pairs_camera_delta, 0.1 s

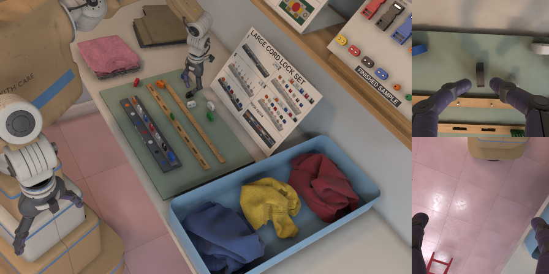R -324 184 849, -15 64 75, 63 -53 57, 126, tips 0 -74 146, 0 74 147. L -59 -195 1612, -15 64 75, 59 67 -46, 22, tips 0 20 146, 0 -19 146. Base. Camera 1153, 14 -64 -75

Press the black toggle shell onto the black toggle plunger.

R: position x=+0 y=+0 z=+0 rotation rx=+0.0 ry=+0.1 rz=-0.1 | L: position x=-1 y=+0 z=+0 rotation rx=+0.0 ry=-0.1 rz=+0.1 thumb thumb_x=+0 thumb_y=+1 thumb_z=+0 index index_x=+0 index_y=+0 index_z=+0 | base forward=+0 left=+0 turn_left=+0.0
